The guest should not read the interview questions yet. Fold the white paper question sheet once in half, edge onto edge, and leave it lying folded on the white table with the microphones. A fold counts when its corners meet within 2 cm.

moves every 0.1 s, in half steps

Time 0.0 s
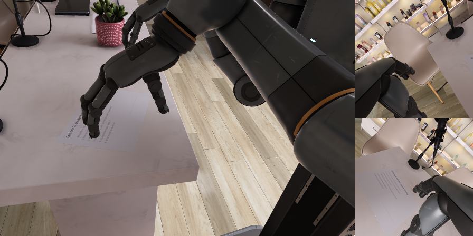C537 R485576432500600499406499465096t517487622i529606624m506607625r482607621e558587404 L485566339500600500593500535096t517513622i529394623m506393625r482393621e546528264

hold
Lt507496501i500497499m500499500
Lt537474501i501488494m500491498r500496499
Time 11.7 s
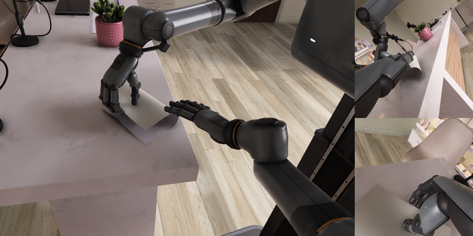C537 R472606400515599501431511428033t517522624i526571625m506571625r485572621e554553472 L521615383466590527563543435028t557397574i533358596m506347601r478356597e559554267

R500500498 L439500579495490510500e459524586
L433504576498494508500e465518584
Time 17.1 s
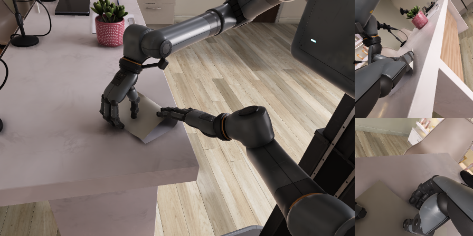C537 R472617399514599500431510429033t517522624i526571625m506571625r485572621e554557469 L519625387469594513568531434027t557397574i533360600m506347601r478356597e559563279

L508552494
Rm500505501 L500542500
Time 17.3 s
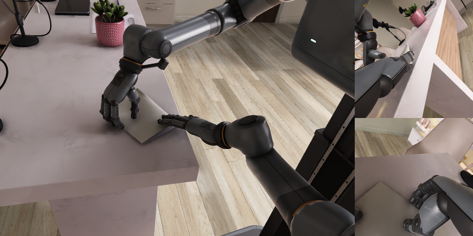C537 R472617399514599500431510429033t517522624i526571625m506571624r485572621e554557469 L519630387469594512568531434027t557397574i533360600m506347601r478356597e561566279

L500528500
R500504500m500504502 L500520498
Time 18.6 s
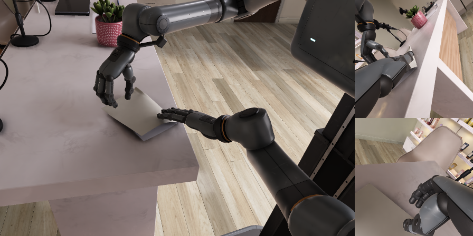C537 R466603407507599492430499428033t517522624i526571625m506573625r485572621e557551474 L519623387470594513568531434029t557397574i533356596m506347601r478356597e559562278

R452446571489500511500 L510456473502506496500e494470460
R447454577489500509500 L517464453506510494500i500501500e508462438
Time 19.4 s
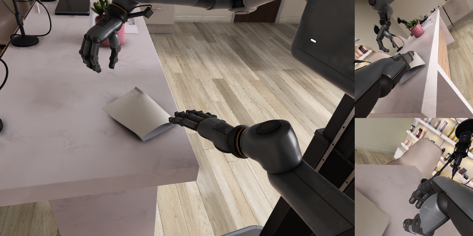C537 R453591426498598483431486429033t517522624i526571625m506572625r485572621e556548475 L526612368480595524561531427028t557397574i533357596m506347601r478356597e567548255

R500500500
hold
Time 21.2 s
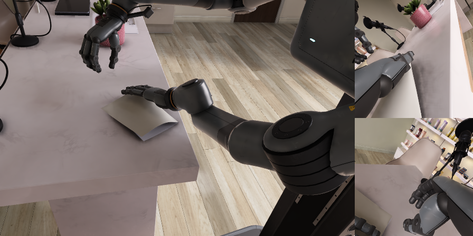C537 R453591427498599483431486429033t517522624i526571625m506572625r485572621e556548475 L489629417470594512569531434028t557397574i533357596m506347601r478356597e550560316

L502530496
L502522496500500500500
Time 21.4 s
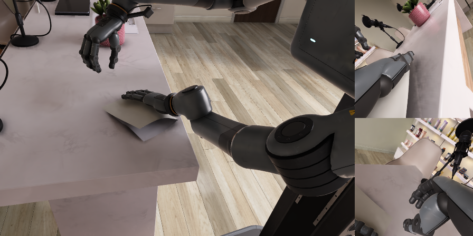C537 R453591426498599483431486429033t517522624i526571625m506572625r485572621e556548475 L489632417469594513568531434028t557397574i533357596m506347601r478356597e552562317

L502516498
hold
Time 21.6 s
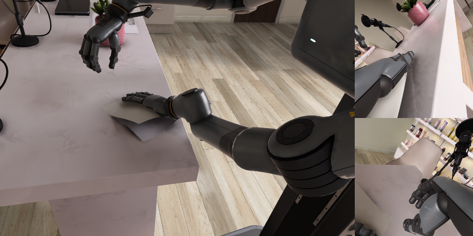C537 R453591426498599483431486429033t517522624i526571625m506572625r485572621e556548475 L489634417469594513568531434029t557397574i533356595m506347601r478356597e553563318

L500504500
hold
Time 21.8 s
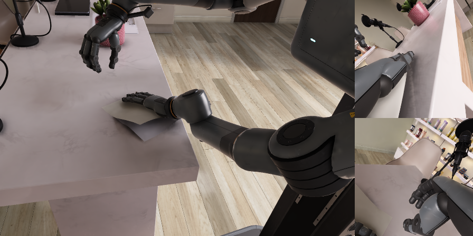C537 R453591426498599483431486429033t517522624i526571625m506572625r485572621e556548475 L489634417469594513568531434029t557397574i534356595m506347601r478356597e553563318

Li500502503
Lm500501501
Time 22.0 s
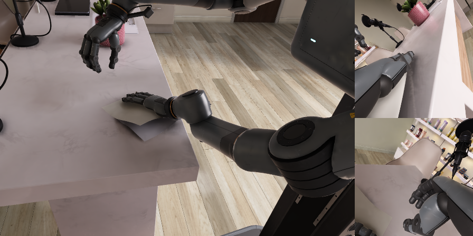C537 R453591426498599483431486429033t517522624i526571625m506572625r485572621e556548475 L489634417469594513568532434029t557397574i534356595m506347601r478356597e553564318

L498490500i500503503
L496472502i500503503
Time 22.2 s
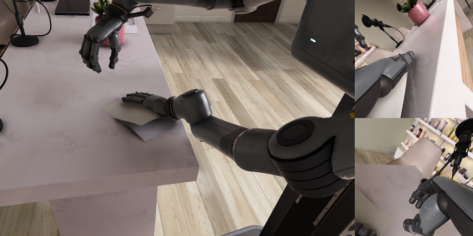C537 R453591426498599483431486429033t517522624i526571625m506572625r485572621e556548475 L489633417469594513568531434028t557397574i533357596m506347602r478356597e552563317

L496454504e475474486
L498444502i500499499e471470482
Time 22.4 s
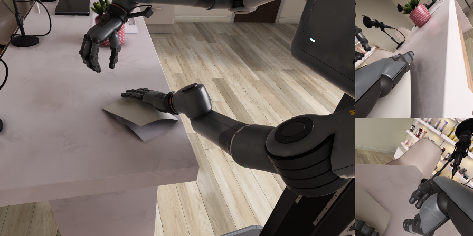C537 R453591426498599483431486429033t517522624i526571625m506572625r485572621e556548475 L489629417469594513568531434027t557397574i533359598m506347602r478356597e550561316

L513450487e476476465
L532462470
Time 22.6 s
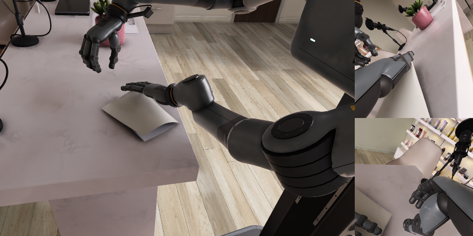C537 R453591426498599483431486429033t517522624i526571625m506572625r485572621e556548475 L490623416469594513568531434028t557397574i533358597m506347602r478356597e547558312

L545476455
L551488449
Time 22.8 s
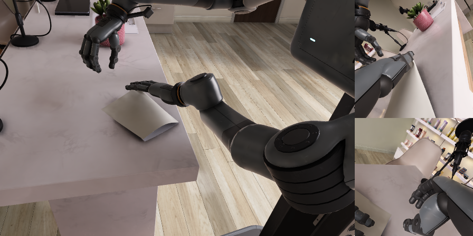C537 R453591426498598483431486429033t517522624i526571625m506572625r485572621e556548475 L494620412469594513568531434028t557397574i533358597m506347602r478356597e547558305

L553496449
L555498449e510502440
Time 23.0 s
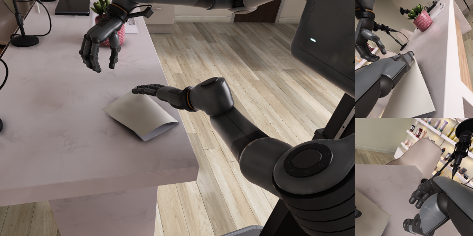C537 R453591426498599483431486429033t517522624i526571625m506572625r485572621e556548475 L500619406469594513568531434028t557397574i533358597m506347602r478356597e548559298

L540498462
L517500483
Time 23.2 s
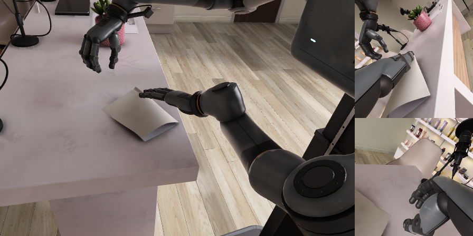C537 R453591426498599483431486429033t517522624i526571625m506572625r485572621e556548475 L505619402469594513568532434028t557397574i533358597m506347602r478356597e549559293

hold
hold
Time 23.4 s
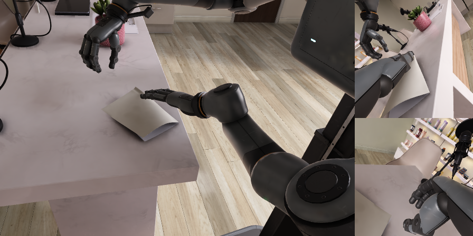C537 R453591426498599483431486429033t517522624i526571625m506572625r485572621e556548475 L505619401469594513568531434028t557397574i533358597m506347602r478356597e549559292

hold
hold
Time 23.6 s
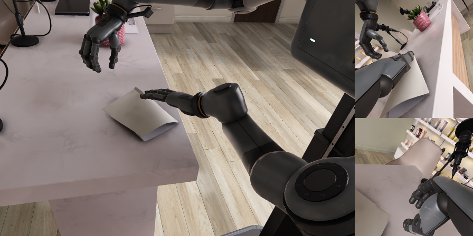C537 R453591426498599483431486429033t517522624i526571625m506572625r485572621e556548475 L505619401469594513568531434028t557397574i533358597m506347602r478356597e549559292

hold
Le486484503
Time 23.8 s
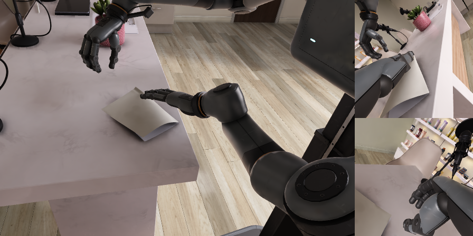C537 R453591426498599483431486429033t517522624i526571625m506572625r485572621e556548475 L505619401469594513568531434028t557397574i533358597m506347602r478356597e549559292

Le476470505
L498500502e476468507
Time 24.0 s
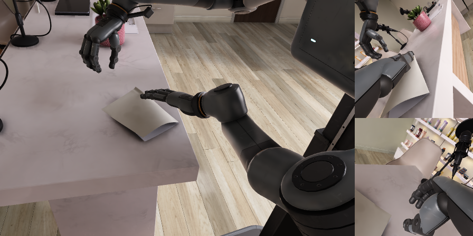C537 R453591426498599483431486429033t517522624i526571625m506572625r485572621e556548475 L505619401469594513568531434028t557397574i533358597m506347602r478356597e547556293

L475502517500506500500e483482517
L448502535500516500500
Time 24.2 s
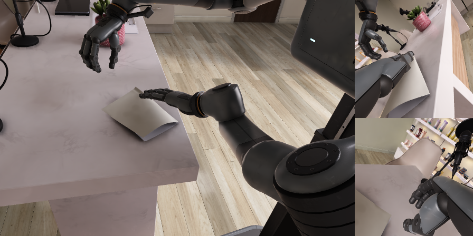C537 R453591426498599483431486429033t517522624i526571625m506572625r485572621e556548475 L503619403469594513567531433028t557397574i533358597m506347602r478356597e545553295

L433502546500520500500
L429506550500520500500
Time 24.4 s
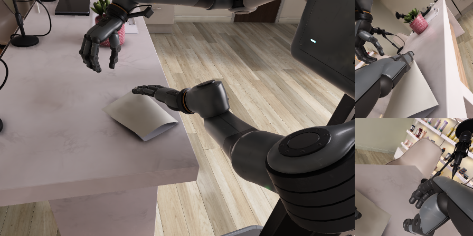C537 R453591426498599483431486429033t517522624i526571625m506572625r485572621e556548475 L496620408471594515562531428028t557397574i533358597m506347602r478356597e543552300

L435518548500518500500e504510562
L441530543502516500500
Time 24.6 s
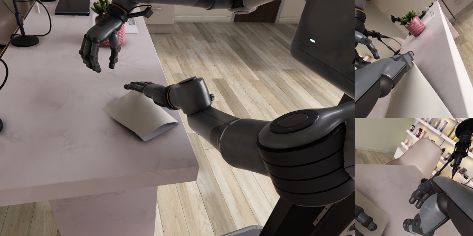C537 R453591426498599483431486429033t517522624i526571625m506572625r485572621e556548475 L489621413472595517557530423028t557397574i533358597m506347602r478356597e542552307

L464540526502510500500
L487542509
